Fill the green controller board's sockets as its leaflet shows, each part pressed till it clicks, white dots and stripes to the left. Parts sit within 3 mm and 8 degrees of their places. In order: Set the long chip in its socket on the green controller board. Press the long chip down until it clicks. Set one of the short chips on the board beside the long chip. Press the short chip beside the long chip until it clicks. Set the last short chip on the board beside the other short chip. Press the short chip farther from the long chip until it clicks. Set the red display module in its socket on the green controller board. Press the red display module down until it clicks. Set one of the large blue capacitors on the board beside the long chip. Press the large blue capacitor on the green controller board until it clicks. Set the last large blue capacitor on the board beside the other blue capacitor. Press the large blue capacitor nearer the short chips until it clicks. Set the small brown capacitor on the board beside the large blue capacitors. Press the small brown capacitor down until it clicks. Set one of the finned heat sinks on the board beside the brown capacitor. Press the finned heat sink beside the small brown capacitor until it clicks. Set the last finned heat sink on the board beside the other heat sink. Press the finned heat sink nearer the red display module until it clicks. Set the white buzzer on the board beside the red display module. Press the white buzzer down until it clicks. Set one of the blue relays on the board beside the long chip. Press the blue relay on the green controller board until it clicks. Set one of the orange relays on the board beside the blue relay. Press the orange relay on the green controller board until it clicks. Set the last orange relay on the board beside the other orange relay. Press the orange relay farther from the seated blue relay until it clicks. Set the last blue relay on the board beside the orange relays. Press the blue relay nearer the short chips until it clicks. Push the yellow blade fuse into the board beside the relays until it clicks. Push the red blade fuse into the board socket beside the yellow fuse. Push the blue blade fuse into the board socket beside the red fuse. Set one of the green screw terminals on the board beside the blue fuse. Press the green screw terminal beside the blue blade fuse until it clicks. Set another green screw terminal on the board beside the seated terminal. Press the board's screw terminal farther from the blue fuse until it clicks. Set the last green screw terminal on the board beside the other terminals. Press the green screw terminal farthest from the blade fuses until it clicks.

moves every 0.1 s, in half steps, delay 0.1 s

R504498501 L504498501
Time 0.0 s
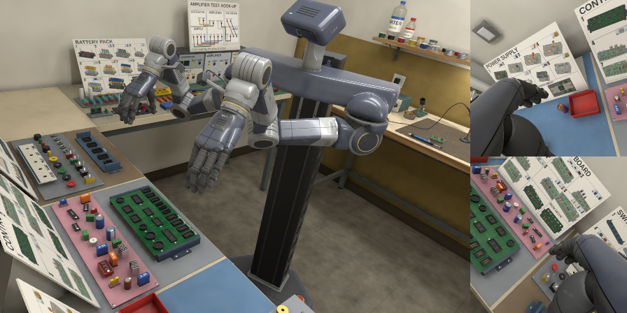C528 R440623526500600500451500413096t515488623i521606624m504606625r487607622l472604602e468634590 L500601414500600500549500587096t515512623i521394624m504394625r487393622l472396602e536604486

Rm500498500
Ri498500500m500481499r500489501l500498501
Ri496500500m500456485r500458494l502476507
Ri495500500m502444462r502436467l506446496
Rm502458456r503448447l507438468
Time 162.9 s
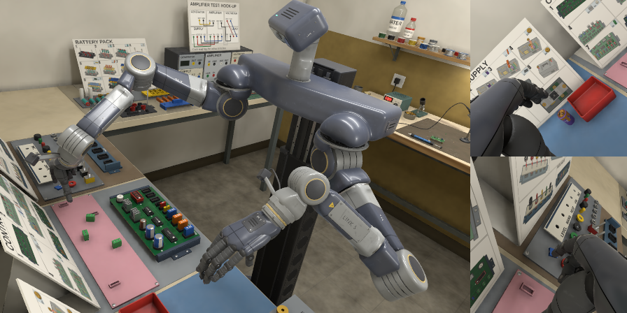C528 R393668474502600499432502573071t515488623i515605623m506544574r490540566l479539559e439584521 L516638386483598490586520547096t515512623i521394624m504394625r487393622l472396602e611637391

R502478511500534500500t500513501i500483501
R503482513502548500500t500512500i500488500
R503488515502554500500t500512500i500488500
R503494517502556500500t500513500i500487500
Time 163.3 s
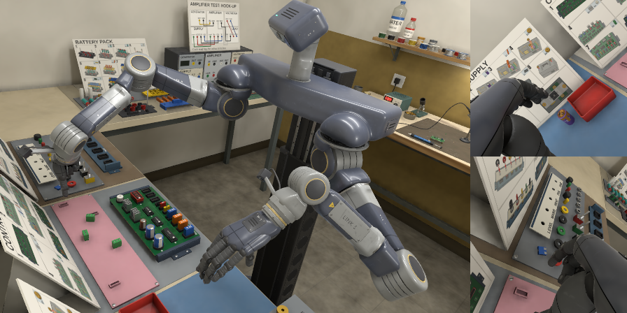C528 R393665476501600498447502585050t515500624i515586625m506543575r490540566l479539559e439585518 L516638386483598490586520547096t515512623i521394624m504394625r487393622l472396602e611637391

R503496517502552500500t500512500i500488500
R503498513500542500500t500511500i500495500
R502498509500526500500t500509500i500496500
Rt500498500
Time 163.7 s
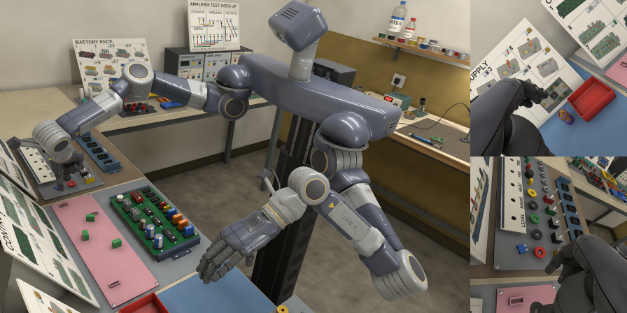C528 R393664479500600500484500599028t515515624i515572625m506543574r490540566l479539559e439589513 L516638386483598490586520547096t515512623i521394624m504394625r487393622l472396602e611637391

R502500502500502500500t501511498i502484497m500500498r500500499l500500499
Rt500502500i500499500m500501500r499500500l500500501
Rt500505500l500500501
Rm500500501r500500501l500500501
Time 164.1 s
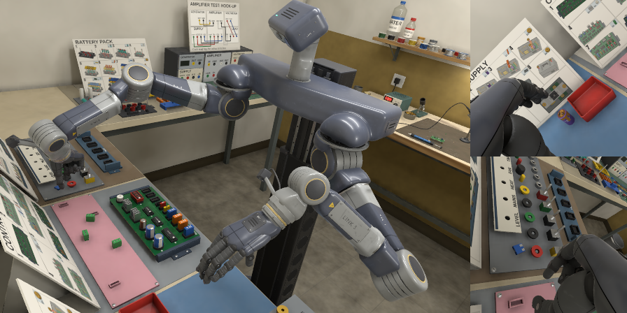C528 R393664479500600500492500600014t516524624i516562624m506543573r490540565l479539559e439590512 L516638386483598490586520547096t515512623i521394624m504394625r487393622l472396602e611637391

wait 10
R502498502
hold
hold
hold
Re504492491
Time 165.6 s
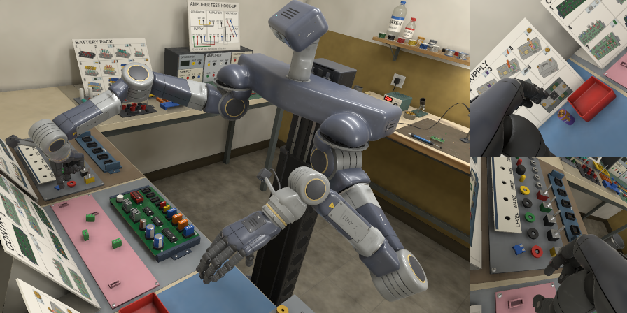C528 R393664479500600500492500600017t515524624i515569625m506543574r490540566l478539560e439590512 L516638386483598490586520547096t515512623i521394624m504394625r487393622l472396602e611637391

Re505486485
R504498501500502502500
R511494498495514503500
R517490495491530506500
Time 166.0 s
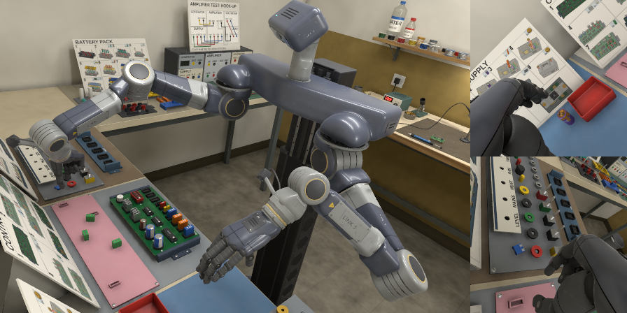C528 R393664479499600500493500600017t515524624i515569625m506543574r490540566l478539560e440587511 L516638386483598490586520547096t515512623i521394624m504394625r487393622l472396602e611637391

R524490491488544510500
R530492486486556509500
R532494484486562509500
R532496484486566509500e499498506
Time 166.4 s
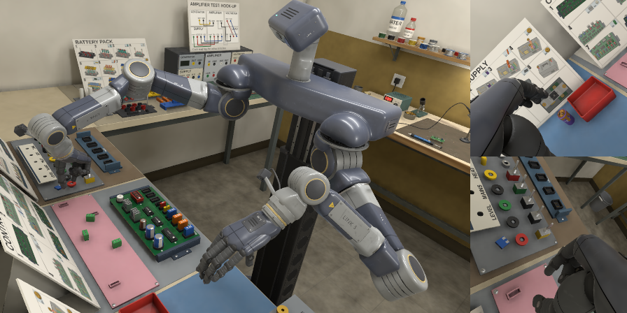C528 R398662476491599491529511595017t515524624i515569625m506543574r490540566l478539560e440587513 L516638386483598490586520547096t515512623i521394624m504394625r487393622l472396602e611637391

R532498484488568508500e501496506
R532496484489568506500
R532498482489566506500
R530498484491566504500
